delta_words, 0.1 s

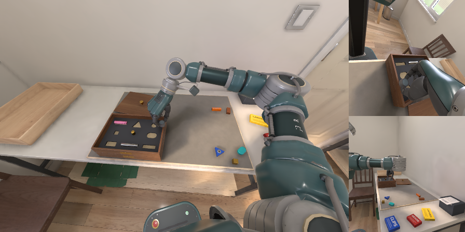R -55 399 312, 1 100 0, -74 0 -67, 10, tips 15 30 123, 16 65 125, 6 45 62, -10 42 56, -22 42 51. Base. Head -14 49. Camera 520, 0 76 66, 100 0 0

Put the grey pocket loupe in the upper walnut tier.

R left 36 down 13 away 21 cw 1 tipleft 1 close 10t501514496i502486495m500500500r499500500l501499501 B500500500 E501500
